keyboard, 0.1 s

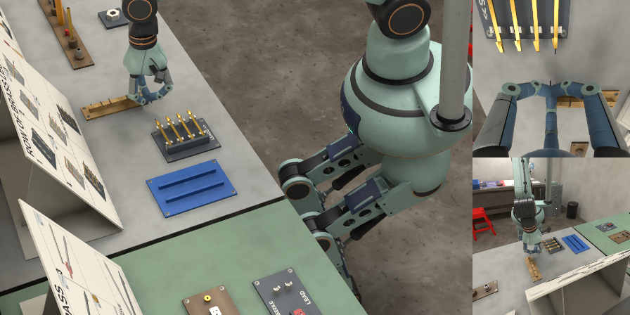R -157 1172 1344, 4 100 -9, -100 5 8, 0, tips 0 -6 132, 5 3 133, -6 4 133. Camera 2005, 2 71 71, 100 -4 0

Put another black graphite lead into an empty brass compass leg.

> d9 f3 s5 i1 j1
